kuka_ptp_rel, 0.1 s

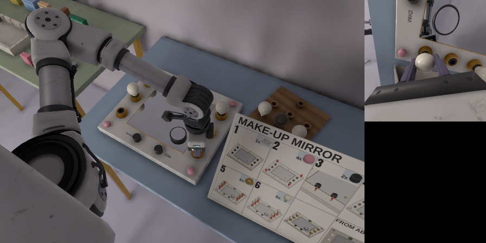R joints -52 105 104 137 90 70 159, 559 -75 84, 0 0 -100, 88 47 0, 43. Torso joints 668. Base. Camera 239 -264 787, 44 33 -83, 52 -85 -6

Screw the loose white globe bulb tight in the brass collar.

PTP_REL {A1 -0.14, A2 -0.01, A3 -0.01, A4 0.16, A5 0.23, A6 -0.14, A7 -0.18}
GRIP(39.6)
